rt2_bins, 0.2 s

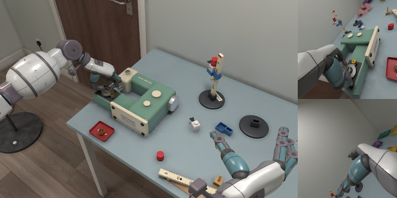R 710 -155 450, 87 47 -15, 49 -86 13, 119, tips 21 -14 152, 30 130 154, 6 130 155. L 898 490 97, 1 -2 -100, -73 68 -2, 13, tips 24 -34 133, 26 -82 135, 8 -54 90. Base. Camera 314 -179 931, 55 41 -72, 58 -82 -2

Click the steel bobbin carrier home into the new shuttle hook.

0 128 128 128 128 128 128 0 128 128 128 128 128 128 128 128 128 126 127 148 128 128 128 225 128 129 128 128 128 128 128 128 128 128 128 128
